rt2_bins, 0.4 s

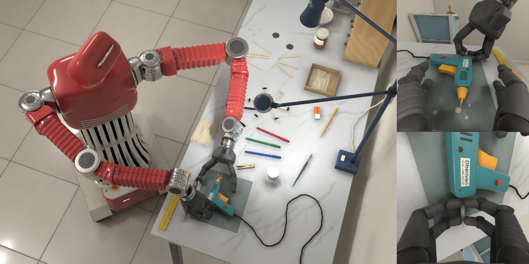R 713 203 13, 31 30 -90, 64 63 43, 1, tips 18 -9 131, 18 9 131, -18 9 130, -18 -9 131. L 629 288 34, 72 -63 -27, -66 -75 0, 126, tips 18 73 147, 18 -72 147, -18 -71 147, -18 72 147. Camera 1314 -70 1767, -46 20 -86, 41 91 -1

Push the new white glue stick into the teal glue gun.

0 129 128 128 128 128 129 255 128 128 128 128 128 128 128 128 128 128 128 128 126 130 129 128 128 128 0 128 127 128 128 128 129 128 128 128 128 128 128
